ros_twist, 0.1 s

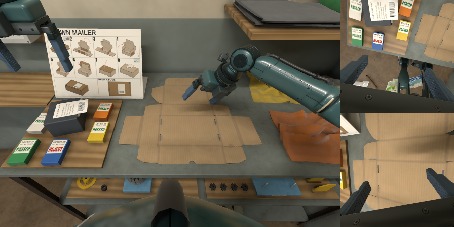R 562 -107 125, 23 43 -87, 23 -89 -38, 110. L 440 289 328, 0 0 -100, 0 -100 0, 110. Base. Head 0 46. Camera 110 0 513, 70 0 -72, 0 -100 0

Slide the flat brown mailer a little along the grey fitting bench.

right_twist: {linear: {x: -0.066, y: -0.010, z: 0.030}, angular: {x: 0.23, y: 0.60, z: -0.28}}
right_gripper: {position: 0.110}
left_twist: {linear: {x: 0.000, y: 0.000, z: 0.000}, angular: {x: 0.00, y: 0.00, z: 0.00}}
left_gripper: {position: 0.110}
cmd_vel: {linear: {x: 0.000, y: 0.000}, angular: {z: 0.00}}
head: {pan: 0.00, tilt: 0.00}
